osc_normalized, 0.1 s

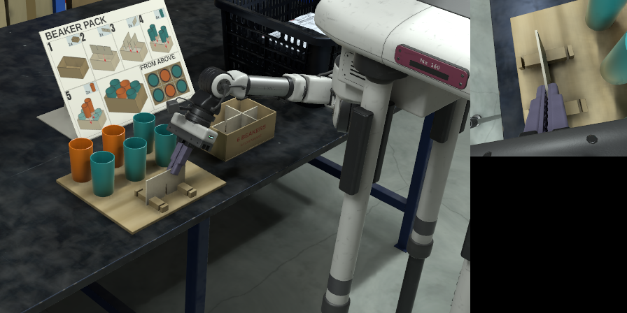R 584 209 853, -2 57 -82, 100 4 0, 2. Camera -577 1232 1842, 59 -62 -52, -70 -71 6

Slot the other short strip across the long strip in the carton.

[0.001, 0.000, 0.074, 0.000, 0.000, 0.000, 0.95]
